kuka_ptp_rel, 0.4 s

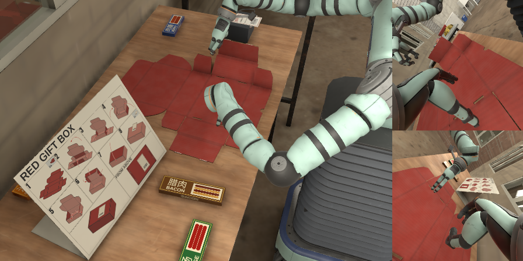R joints 67 32 -34 83 99 -90 -11, 585 -45 169, 20 -2 -98, 14 99 1, 15, tips 14 21 90, 14 59 92, 5 37 62. L joints 46 48 -38 98 104 -72 -27, 507 130 60, 14 -8 -99, -10 99 -10, 81, tips 13 10 103, 18 -88 105, 4 -90 105. Torso joints 218. Base. Camera 249 1127 1033, 23 -66 -72, -94 -33 0

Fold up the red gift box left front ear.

R: PTP_REL {A1 0.04, A2 -0.01, A3 0.02, A4 -0.13, A5 0.05, A6 0.00, A7 -0.10}
R: GRIP(14.8)
L: PTP_REL {A1 -14.49, A2 13.62, A3 8.57, A4 11.41, A5 8.36, A6 4.21, A7 -2.62}
L: GRIP(80.5)
